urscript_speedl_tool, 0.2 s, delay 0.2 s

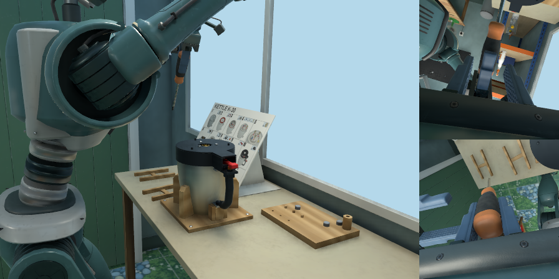R -83 6 1049, -22 89 41, 24 46 -86, 29. L -98 -20 1099, 24 46 -85, 95 9 31, 46. Base. Camera 1207, 0 21 98, 100 -1 0

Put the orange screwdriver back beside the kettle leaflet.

speedl(in_tool([0.000, 0.000, 0.000, 0.00, 0.00, 0.00]), a=5) # right
rq_move(254) # right
speedl(in_tool([-0.003, 0.003, 0.109, -0.02, 0.00, -0.01]), a=5) # left
rq_move(147) # left
set_base([0.000, 0.000, 0.00])
